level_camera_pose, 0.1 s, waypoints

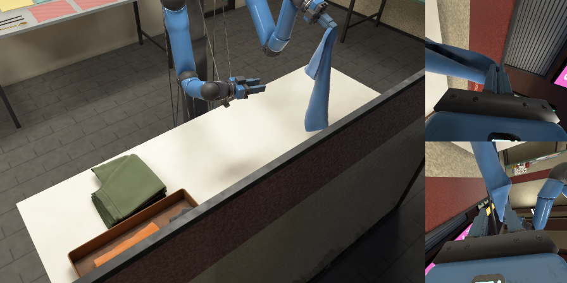R 190 865 1238, 91 14 38, -39 0 92, 39. L 477 674 1366, 61 35 -71, 23 -94 -26, 6. Base. Camera 1246, 0 69 72, 100 0 0
R548716559591514538461500592039 L619668591561535429523406474006 B500500500

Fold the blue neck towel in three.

R548716560591515538461500592039 L619669592561535429523406474007 B500448505
